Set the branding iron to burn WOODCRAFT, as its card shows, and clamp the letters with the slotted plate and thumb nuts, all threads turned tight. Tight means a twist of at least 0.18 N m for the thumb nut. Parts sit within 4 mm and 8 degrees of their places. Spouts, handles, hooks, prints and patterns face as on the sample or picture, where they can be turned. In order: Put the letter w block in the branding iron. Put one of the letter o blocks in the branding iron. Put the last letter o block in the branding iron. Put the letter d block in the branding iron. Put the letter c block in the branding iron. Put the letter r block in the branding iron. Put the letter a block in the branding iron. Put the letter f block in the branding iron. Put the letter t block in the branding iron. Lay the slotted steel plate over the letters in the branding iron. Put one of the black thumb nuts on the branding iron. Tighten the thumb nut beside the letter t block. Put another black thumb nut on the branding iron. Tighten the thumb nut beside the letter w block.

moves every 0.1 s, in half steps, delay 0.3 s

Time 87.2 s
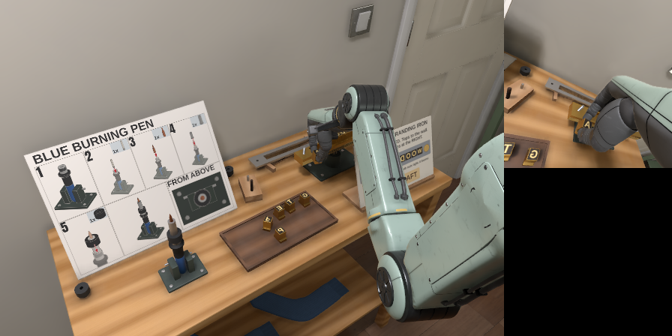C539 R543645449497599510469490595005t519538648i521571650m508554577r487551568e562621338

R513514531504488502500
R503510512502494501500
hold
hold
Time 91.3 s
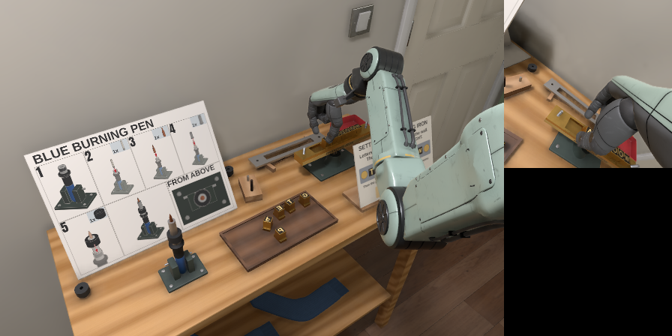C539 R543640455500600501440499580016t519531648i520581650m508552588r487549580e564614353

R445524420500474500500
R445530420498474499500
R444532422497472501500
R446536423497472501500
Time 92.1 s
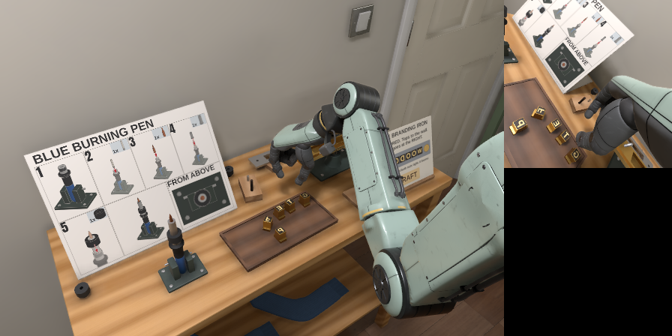C539 R518651420501600501413500550016t519531648i520581650m508552590r487549580e559623329

R471534460500482500500
R482526475498490499500
R492514488497496501500
R499504497499498502500
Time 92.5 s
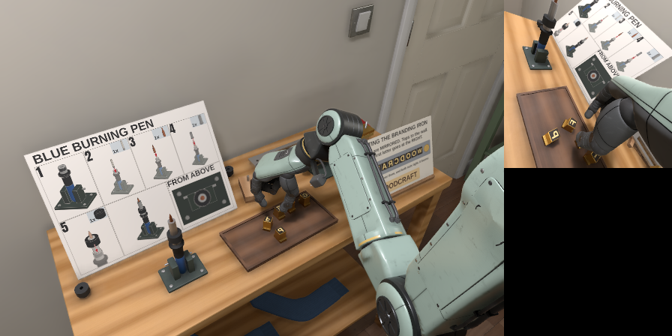C539 R509661407501600501406500534016t519531648i520581650m508552590r487549580e559625321

R502500501
hold
R500502500
R496510500
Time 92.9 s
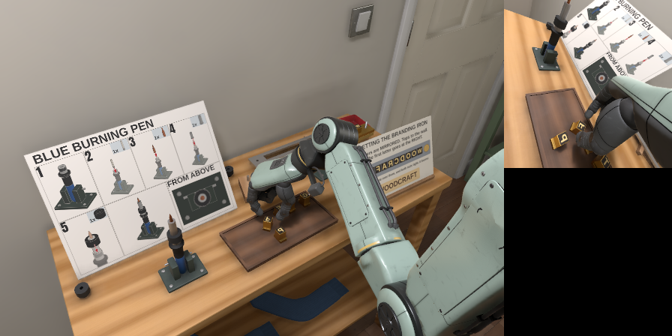C539 R509662406500600500405500532016t519531648i520581650m508552590r487549580e559625320

R493518501
R495522502
R499524502i500498500
R502520501t500504500i500495500
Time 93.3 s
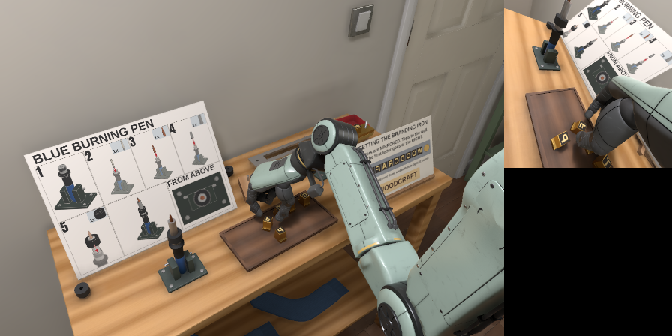C539 R508664406500600500405500532016t519531648i520581650m508552590r487549580e559625320

R501512498i500495500
R500506500i500494500
Rt500503500i501494500
Ri501494500
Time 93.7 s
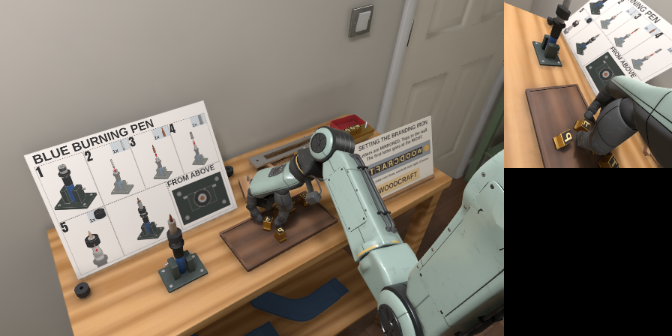C539 R508668406500600500405500532011t519534648i521577650m508552590r487549580e559626319

R498498499t500503501i501494500
Rt500501500i500497499
Rt501508498i501492497m500500497r500500498
R500496500t501514495i502488495m500499496r500500496
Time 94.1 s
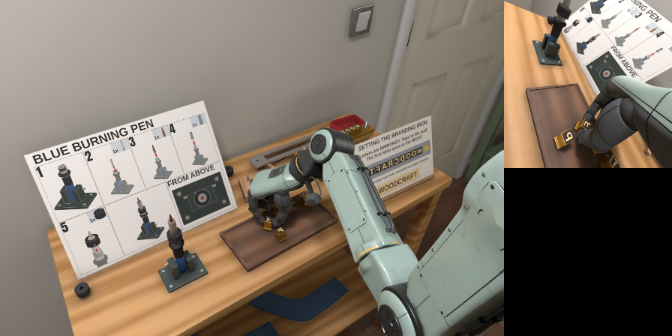C539 R508668406500600500405500532007t519536649i521572651m508552590r487549580e559626319

R500492500500504500500t501515495i502487495m500500496
R501492503500524500500t501515495i502485495m500500496r500500496
R500496500500544500500t502515496m500500496r500500497
R499498497500554500500m500500496r500500497
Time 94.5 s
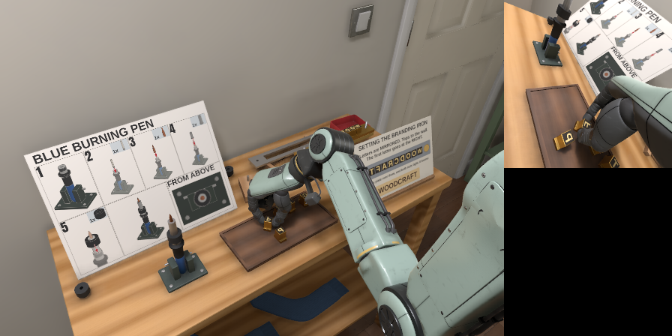C539 R508667406500600500406500534005t519537648i521570650m508552586r487549576e559626319

R501500498500560500500m500500496r500501497
R500500500502560501500
R499500502502558501500m500500496r500501497
R500500500500558500500
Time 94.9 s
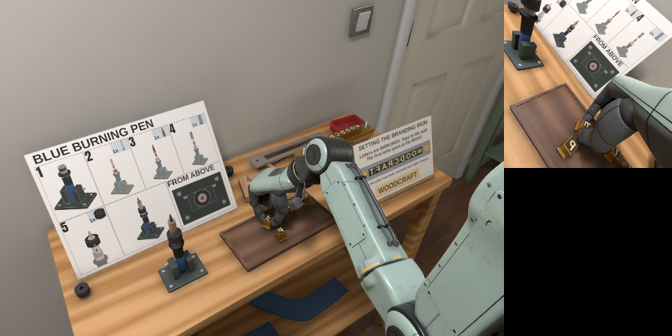C539 R508667406500600500426500567005t519538648i521570650m508553581r487549572e561627310

R498498499500558500500m500501497r500501497
R498498499501556498500
R500500500501556498500
R500500500500556500500
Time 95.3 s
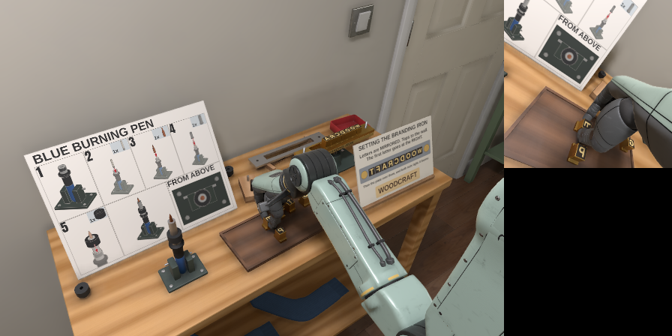C539 R508667406500600500463500593005t519538648i521570650m508553577r487550569e562627305

R498500499500548500500
R498504499500528500500
R500508500t502510498i502490497r500501500
R500506500t500503499i500497499r500501500
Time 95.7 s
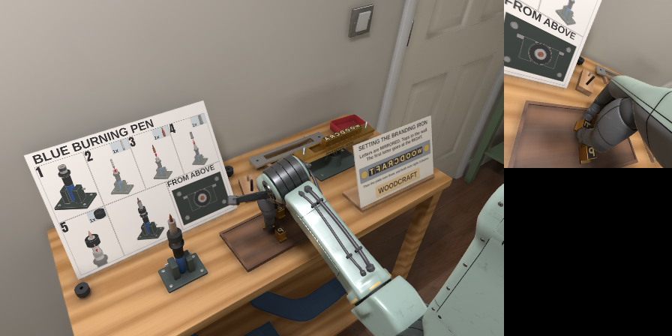C539 R508667406500600500503500600005t519538648i521570650m508554576r487551568e560627307

R500502500t500499500i500501500r500499500
Rr500499500
Ri500501500
Rt500499500
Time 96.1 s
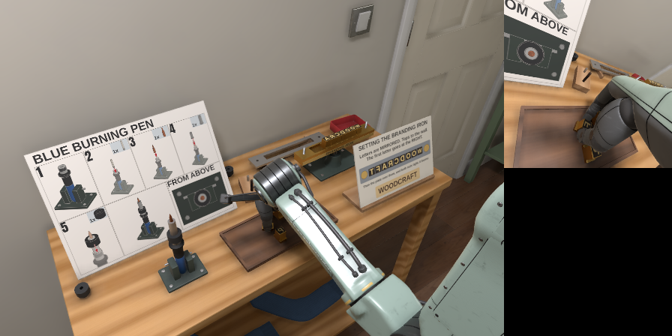C539 R508668406500600500507500600007t519536648i521571650m508554576r487551568e560627307

Rt500497500i499503500
Rt500493500i498509500m500498503r500499504
Rt500495500i499508500m500500505r500499506
Rm500497507r500498509
Rt501501500m500500508r500499507
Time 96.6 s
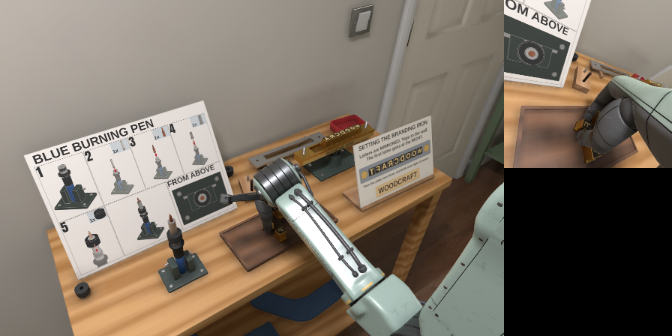C539 R508668406500600500507500600013t519532648i521576650m508553577r487550569e560627307

Rr500500505
R500496500m500502504
R500484500m500500503
R500474500m500500503r500500501
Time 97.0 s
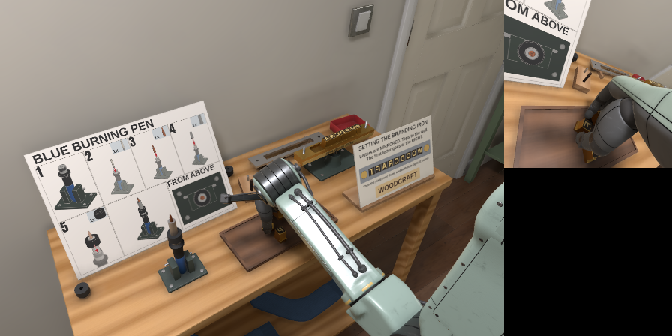C539 R508668406500600500507500600017t519531648i520581650m508552586r487548578e560627307

R504472500
R509476499500496500500
R507486499500476500500
R502496501500456500500
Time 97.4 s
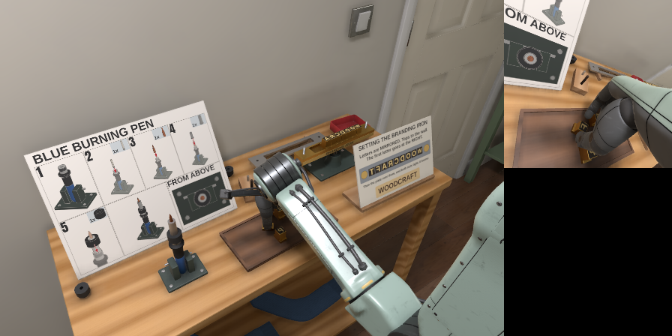C539 R508663406500600500507500600017t520531648i520581650m508552589r487549580e560627308

R500500500500446500500
R500500500500442500500
R502500501500442500500
R502500501500442500500
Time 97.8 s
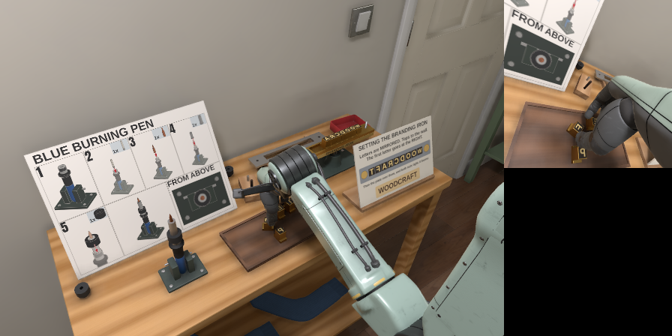C539 R509662406500600500478500598017t520531648i520581650m508552590r487549580e561627306

R500500500500442500500
R500500500500440500500
R502500501500438500500
R502500501500434500500
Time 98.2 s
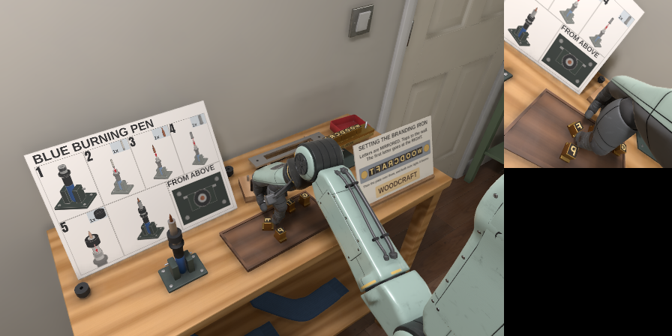C539 R509662406500600500438500578017t520531648i520581650m508552590r487549580e561627308

R500500500500428500500
R500500500498430499500
R502500501498440499500
R500500500498460499500
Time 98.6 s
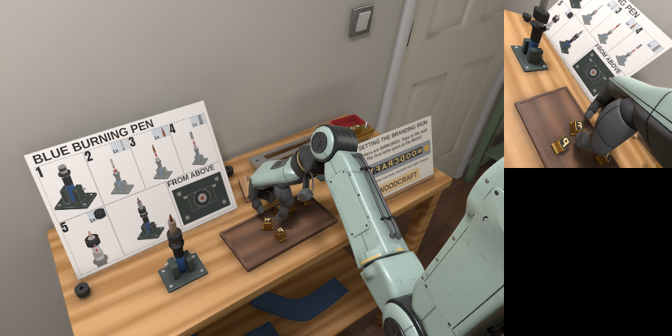C539 R509662406500600501407500537017t520531648i520581650m508552590r487549580e559626318

R500500500
R500500500500498500500
hold
hold
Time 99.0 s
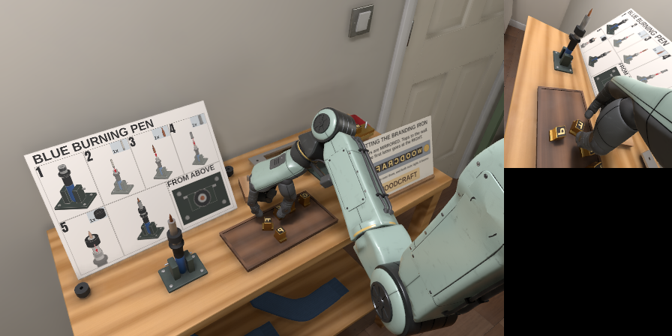C539 R509662406500600500400500507017t520531648i520581650m508552590r487549580e558624327

R498502499498498499500
R496506498498494499500
R494510498500494500500
R493514497500494500500
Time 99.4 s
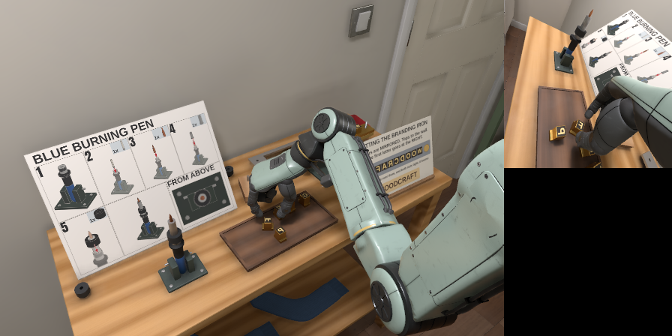C539 R509662406500600500400500506017t520531648i520581650m508552590r487549580e557624328

R495518496
R498520499500498500500t500499500i500499500
R500518500t500503500i501495500
R500514500t500504500i501494500
